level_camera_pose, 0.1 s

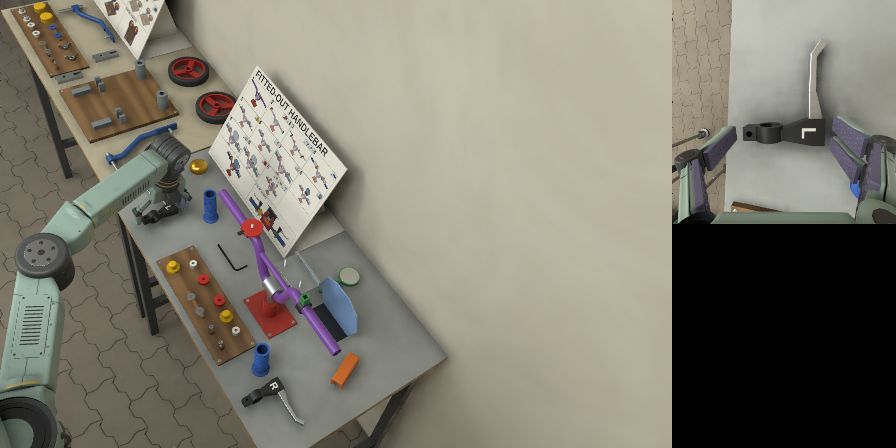R -287 1241 973, -20 98 6, 75 11 65, 110. Base. Camera 1263, 11 78 62, 99 -14 0
R428810493480598506575511565110 B500500500

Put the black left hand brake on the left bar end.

R428810493480598506575511565070
